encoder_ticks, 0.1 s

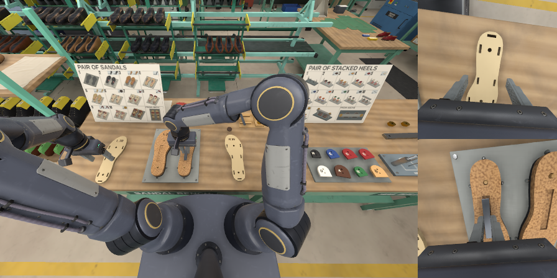R joints -37 47 15 94 -28 59 68, 361 109 56, 0 0 -100, 1 100 0, 13. L joints 22 12 -23 105 -13 51 -35, 319 484 58, 0 -1 -100, -3 100 -1, 76. Torso joints 505. Base. Head 0 56. Camera 43 2 626, 56 0 -83, 0 -100 0
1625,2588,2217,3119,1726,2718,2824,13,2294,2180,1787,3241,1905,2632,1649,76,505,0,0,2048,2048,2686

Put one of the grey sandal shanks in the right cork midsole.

1622,2591,2217,3118,1726,2716,2827,0,2294,2180,1787,3241,1905,2631,1648,76,505,0,0,2048,2048,2685
